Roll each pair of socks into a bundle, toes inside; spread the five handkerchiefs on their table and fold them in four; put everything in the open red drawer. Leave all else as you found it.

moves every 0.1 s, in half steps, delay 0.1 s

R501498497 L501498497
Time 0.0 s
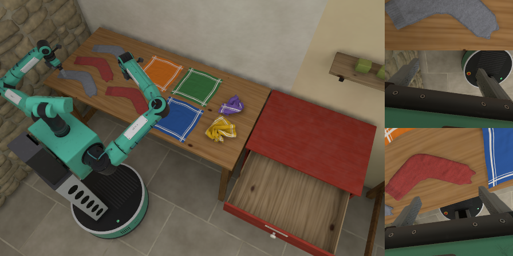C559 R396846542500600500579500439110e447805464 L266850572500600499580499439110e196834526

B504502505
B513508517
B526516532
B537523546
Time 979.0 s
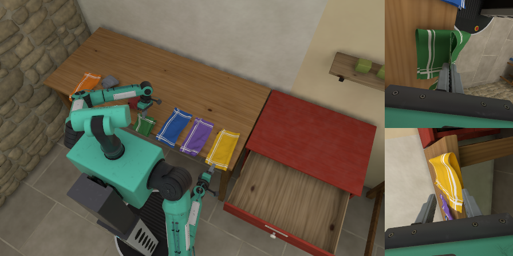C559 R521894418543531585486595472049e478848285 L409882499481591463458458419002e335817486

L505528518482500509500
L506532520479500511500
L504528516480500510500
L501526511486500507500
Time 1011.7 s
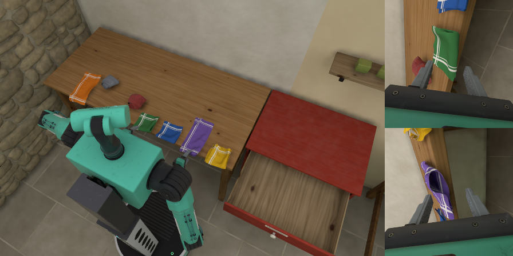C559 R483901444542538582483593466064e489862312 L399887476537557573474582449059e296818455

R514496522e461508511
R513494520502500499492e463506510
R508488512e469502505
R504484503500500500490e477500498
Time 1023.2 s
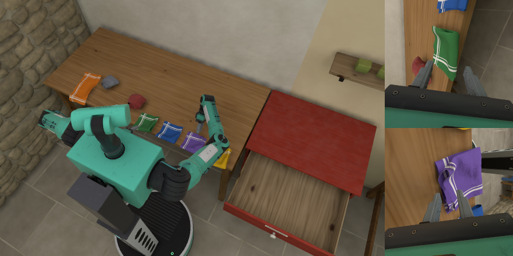C559 R498889478474582449463443427030e523822417 L399887476537557573474582449059e296818455

R494472488
R497490495502502499500
hold
hold
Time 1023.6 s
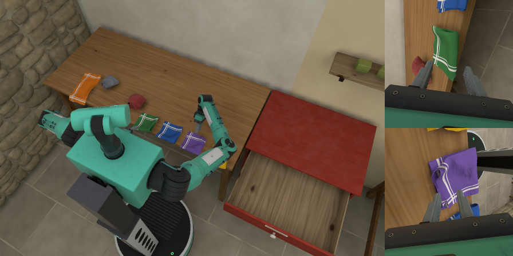C559 R497884476477587456460450423030e532822411 L399887476537557573474582449059e296818455

R494506485512500494505
R490512471527500486510
R489514465532500484500
R488512468530500485505
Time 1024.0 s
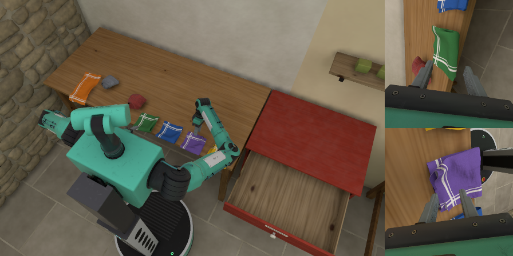C559 R496886473482591464458460419040e536824405 L399887476537557573474582449059e296818455

R486512469530500485500
R487512471530498485505
R489510470530500485500e526506455
R489510470528500488500
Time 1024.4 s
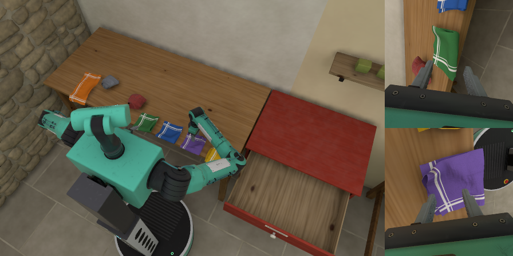C559 R493888467494599487455485412050e543827393 L399887476537557573474582449059e296818455

R493516481517500494500
R496522493505500497500
R499524498
R502522499
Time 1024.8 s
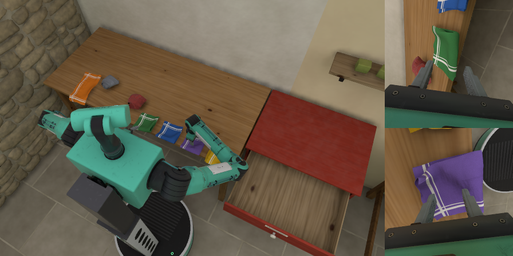C559 R491893463500600500454500411050e545829387 L399887476537557573474582449059e296818455

R501522497
R500522496
R499518498
R500512500
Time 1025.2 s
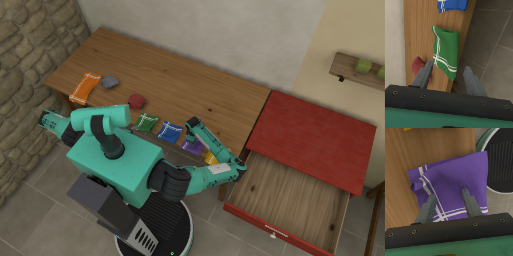C559 R491898463500600500454500411050e544831387 L399887476537557573474582449059e296818455

hold
hold
R501504497
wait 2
R499502494
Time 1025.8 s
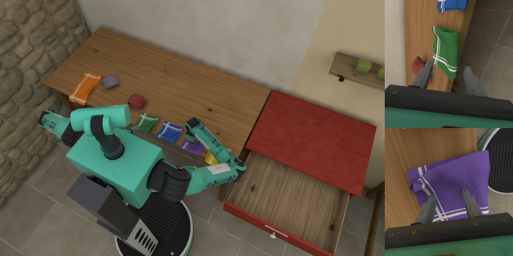C559 R491899463500600500454500411050e543831387 L399887476537557573474582449059e296818455

R497502490
R495504487
R494502485
R494502485
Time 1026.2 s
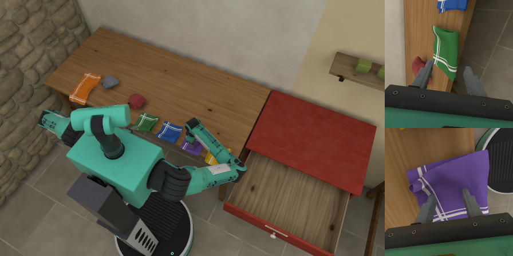C559 R491899463500600501454501411050e543832386 L399887476537557573474582449059e296818455

R495504487
hold
hold
hold
R499474494e510488506
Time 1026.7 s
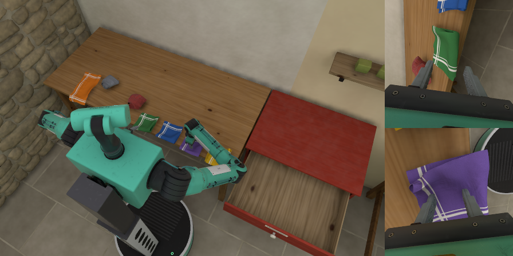C559 R490899461500600501454501411050e543832385 L399887476537557573474582449059e296818455

R499448494e517478507
R501442497
R503454496502500499500
R506466490509500495500
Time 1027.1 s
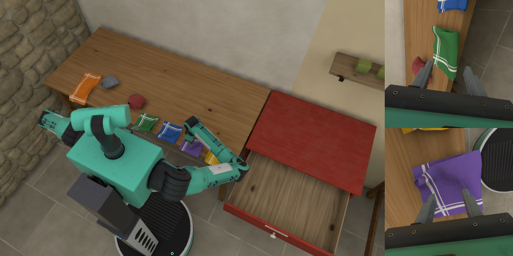C559 R490891461500600500454500411050e546829386 L399887476537557573474582449059e296818455

R513474482518500491503
R524482468521500489500
R530484453521500489500
R535486442521500489500e528504418
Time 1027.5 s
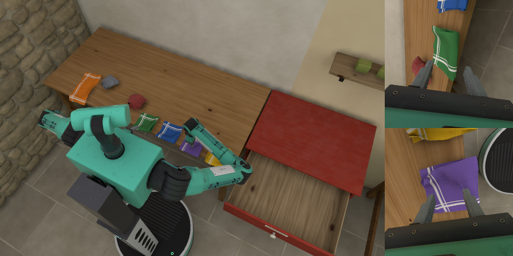C559 R493885457506599511455513412053e551827380 L399887476537557573474582449059e296818455

R535488437523500488500e517518401
R535490437523500488500e508524393
R533492441523500488503e500522390
R530496444525500487500e493520389
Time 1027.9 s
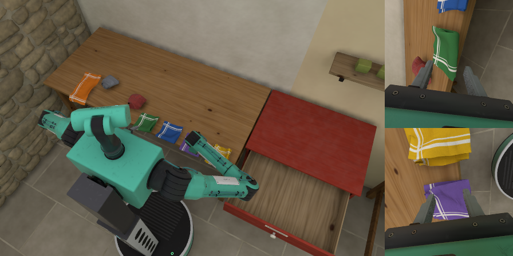C559 R500882444514595528457531416053e555830359 L399887476537557573474582449059e296818455

R527498448528500485500e487516387
R525500449532500484500e483512387
R525500449532500484503e477504386
R525502447530502485500e473496386
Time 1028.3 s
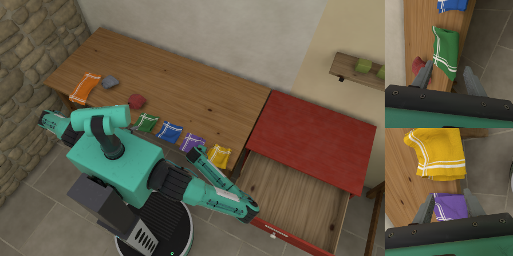C559 R507882432524585547461553424056e553833335 L399887476537557573474582449059e296818455

R524502445530502485500e469490388
R522504446531500482500e464486390
R520506447529500483500e462484400
R511504465518500491500e475488439
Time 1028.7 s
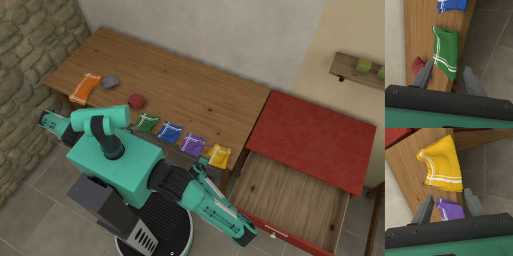C559 R512882422532571563467570437059e546831310 L399887476537557573474582449059e296818455

R503502487507500496500
hold
hold
hold
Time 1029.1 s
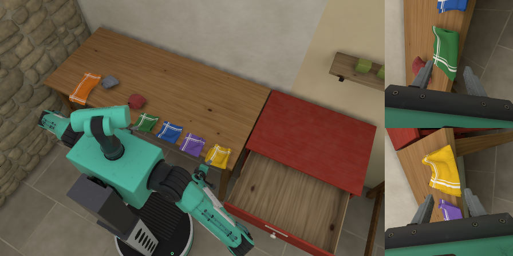C559 R514883417536561570472579445059e543829302 L399887476537557573474582449059e296818455

hold
hold
R499498498
hold
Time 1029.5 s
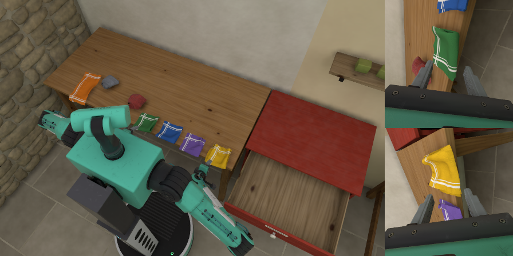C559 R514883417536561570472579445059e543829302 L399887476537557573474582449059e296818455

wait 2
B500504500
B500511500
B500519500
B500526500
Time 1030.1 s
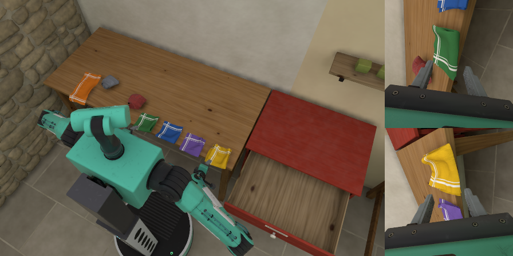C559 R512884417536561570472579445059e541829303 L398887477537557573474582449059e294818456

B500534500
B499540500
B499546500
B500552500
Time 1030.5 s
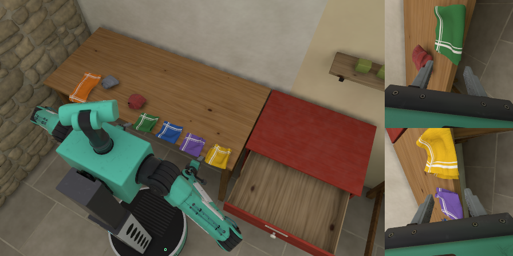C559 R502883423536561570472579445059e529829309 L387887482537557573474582449059e281818462

B500557500
B499561500
B499565501
B500567501
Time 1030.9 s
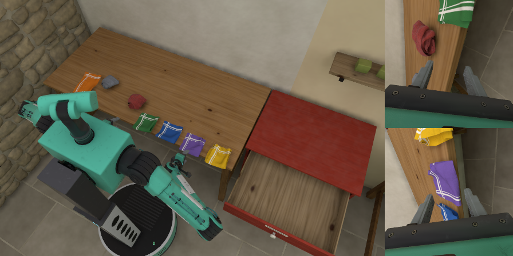C559 R477883435536562570472579445059e507829320 L363887494537557573474582449059e259818473

B500569500
B499571500
B499571500
B499570500
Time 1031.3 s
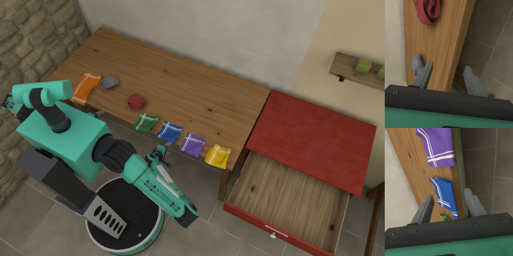C559 R450883449536562570472579445059e480829334 L336887508537557573474582449059e232818487

B499568500
B500566500
B500563500
B499559500
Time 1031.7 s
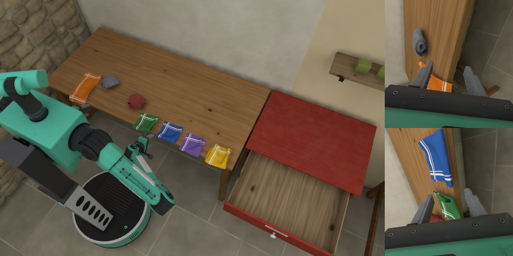C559 R423883462536561570472579445059e453829347 L308887522537557573474582449059e205818501

B499554500
B500549500
B500543501
B500537501
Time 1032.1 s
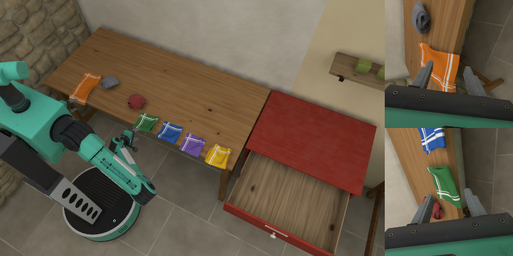C559 R401883473536561570472579445059e431829358 L286887532537557573474582449059e183818511

B500530500
B500522499
B500514500
B500507500
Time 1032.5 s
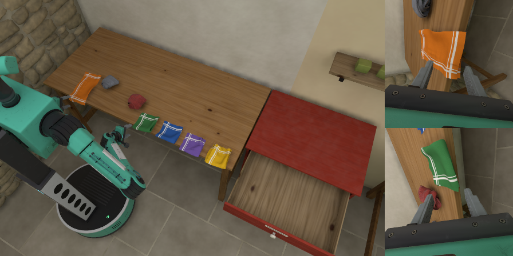C559 R389883480536561570472579445059e419829364 L274887539537557573474582449059e171818518

hold
hold
hold
hold
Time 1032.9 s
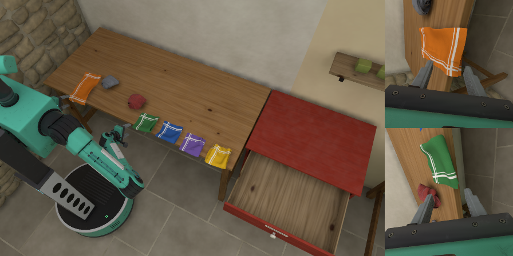C559 R388883480536561570472579445059e417829365 L273887539537557573474582449059e170818518

L502512504505500497500
L506524508512500494500
L509528509514500493500
L507528510514500493500
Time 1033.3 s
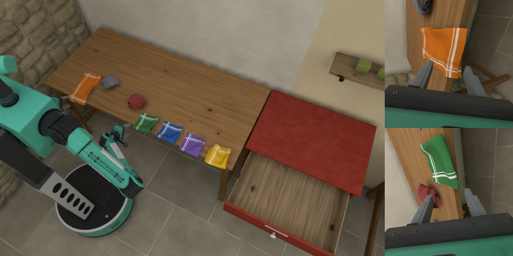C559 R388883480536561570472579445059e417829365 L274890540538553576476585453059e171821517

L507526510514500493500
L505526509514500493500
L506528508514500493500
L507528510514500493500
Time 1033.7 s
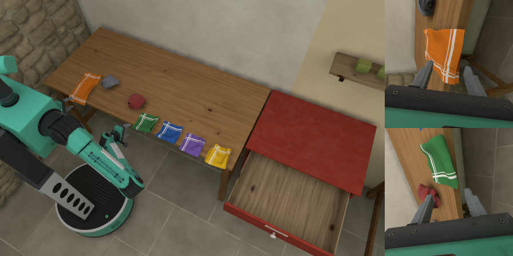C559 R388883480536561570472579445059e417829365 L275896543541543581480590462059e174827515

L507528510512500494500
L505526509512500494500
L502514504
hold
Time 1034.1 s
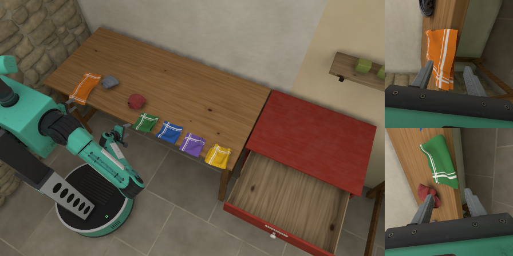C559 R388883480536562570472579445059e417829365 L277902545543533584485594470059e178833513

hold
L503498510500496500503
L506498521500492500504
L508500525500490500500e518510509
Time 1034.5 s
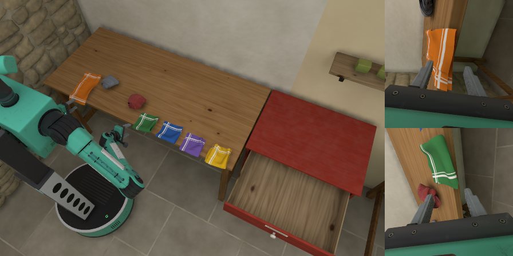C559 R388883480536561570472579445059e417829365 L277903546542531585486595472060e179833512

L508500525500490500500
L508498525500492500500
L506496521500492500491
L502492513
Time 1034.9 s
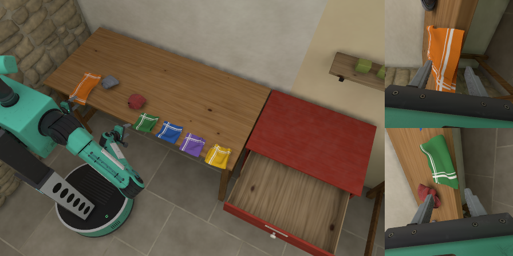C559 R388883480536562570472579445059e417829365 L279903551537531588488595472063e182836514

L499486503500498500489
L497486495
L496490493500500500494
L496494493
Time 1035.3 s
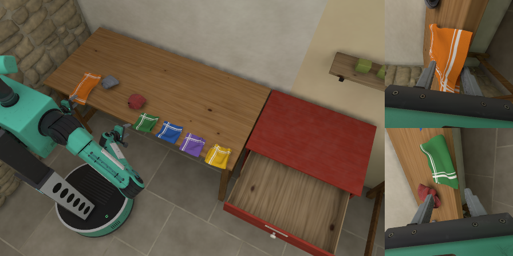C559 R388883480536561570472579445059e417829365 L280901554534531589489595471048e182835514

L496494493502500499495
L496492493
L496492493500500500495
L497492495
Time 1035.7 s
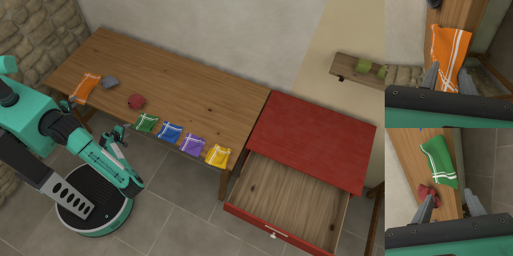C559 R388883480536561570472579445059e417829365 L279900552534531589489595472037e181835514

L497492495500500500497
L500494500
L503496505500500500497
L506498508
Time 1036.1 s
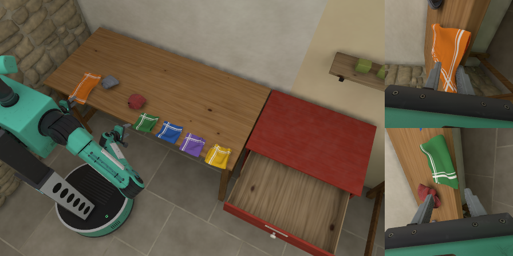C559 R388883480536561570472579445059e417829365 L279898552534531589489595471029e181834514

L505500506500500500491
L502502504
L497504499500500500492
L498506496
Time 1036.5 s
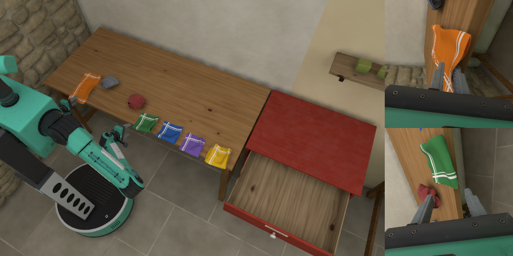C559 R388883480536561570472579445059e417829365 L280899553534531589489595471017e181835514

L498508496500500500492
L498508496
L498508496
hold
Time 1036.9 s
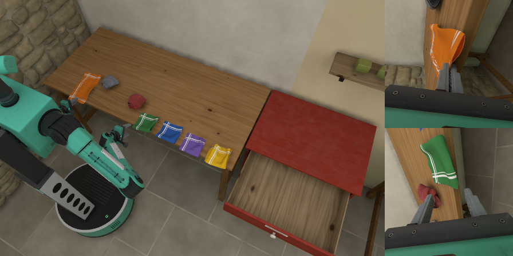C559 R388883480536561570472579445059e417829365 L280900553534531589489595471002e182835514

hold
hold
hold
hold
L495494491495506503500
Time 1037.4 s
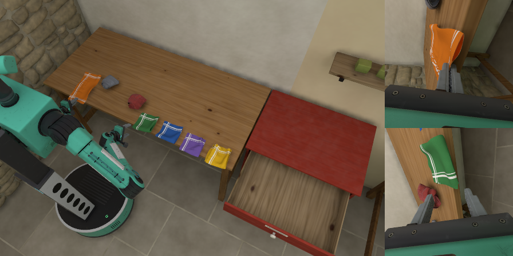C559 R388883480536561570472579445059e417829365 L280901553534531589489595472002e182836514

L492488484488512504500
L489484479487514505500
L487482475488514506500
L483484466482508509500e473462514
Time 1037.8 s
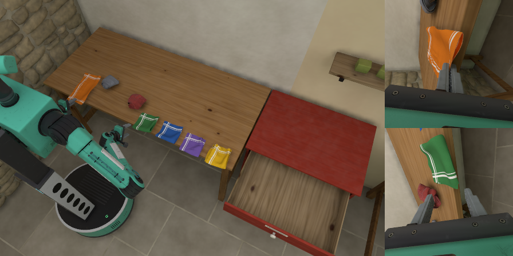C559 R388883480536561570472579445059e417829365 L278899550540539583483592465002e178831515

L478486457477504512500
L475486447473502514500
L470486441473500514500
L468486438473500514500
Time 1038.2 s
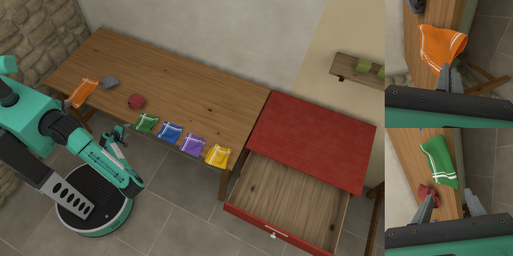C559 R388883480536561570472579445059e417829365 L273895540538556573474583450002e172823517

L470484441473500514500
L476482454473500514500
L485480470473500514500
L495474489472500515500
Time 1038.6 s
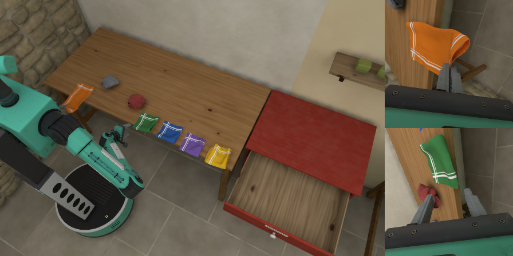C559 R388883480536561570472579445059e417829365 L267892529531573560467568435002e167817517

L504466507471500517500
L511460521469502518500
L517456529468502516500e522470547
L519460533468500516500e527476549
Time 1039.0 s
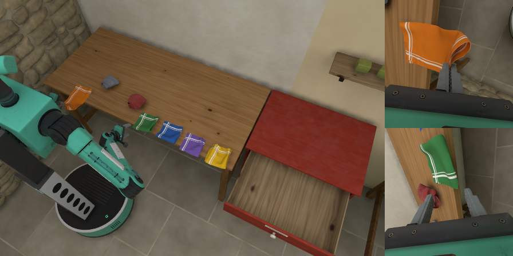C559 R388883480536561570472579445059e417829365 L268884532521588542459547422002e169811523

L518466536468500516500
L515476533468500516500
L515482533470500515500
L513486534470500515500
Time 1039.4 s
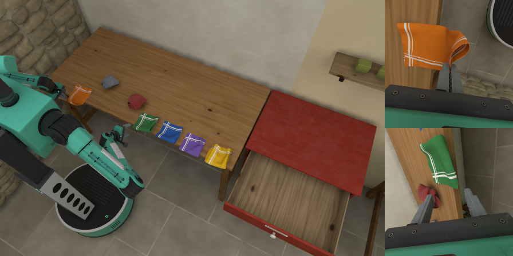C559 R388883480536561570472579445059e417829365 L272878540510598520456522413002e175807533

L511488535470500515500
L512490537470500515500
L515492537470500515500
L520498539472500515500
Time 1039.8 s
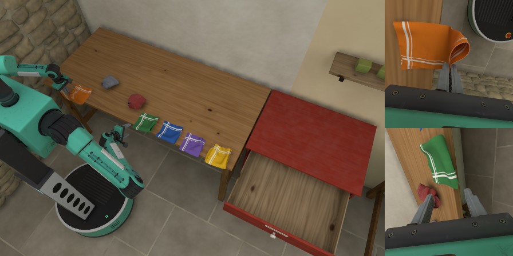C559 R388883480536561570472579445059e417829365 L275876547500600500455500411002e183807540

L523504540473500514500
L524514542474500515500
L523520545474500515500
L524528546473502514500
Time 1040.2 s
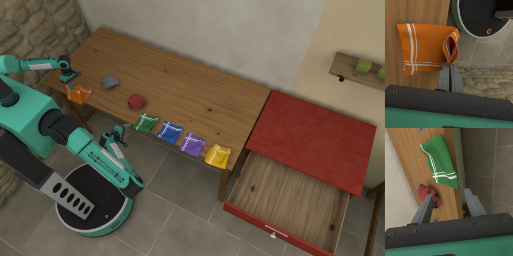C559 R388883480536561570472579445059e417829365 L280878558487596476456473414002e196811546

L522528543477500512500
L513518525486500507500
L504504507
hold
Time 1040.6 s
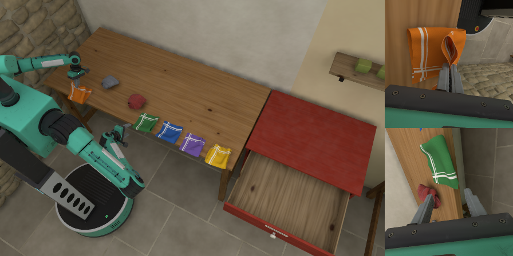C559 R388883480536562570472579445059e417829365 L284883566481590462459457420002e210815550

hold
hold
L500500500
L502506508496500502500
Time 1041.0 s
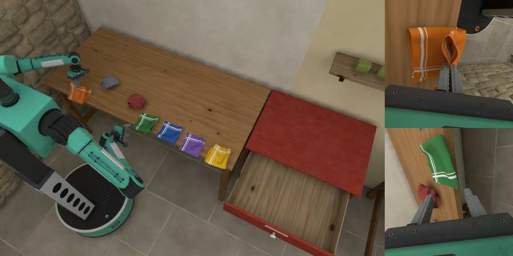C559 R388883480536561570472579445059e417829365 L284882565481591462458458419002e210815550

L505518522488498506500
L507528530482496509500
L507532526480496510500
L503528519482496509500
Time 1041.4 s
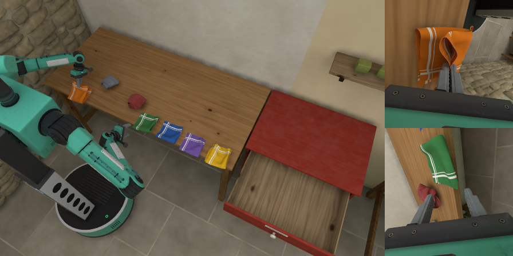C559 R388883480536561570472579445059e417829365 L285886570478586455462450423002e218817552

L502526513486496507500
L500524509491498505500
L499524507491500505500
L498522505491500505500
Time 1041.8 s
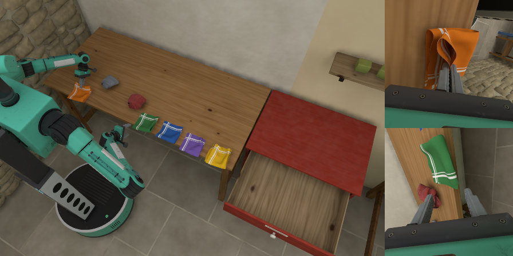C559 R388883480536561570472579445059e417829365 L286893574475579444467438429002e228819552

L499522503491498505500
L500516500493498504500
L499506498
hold
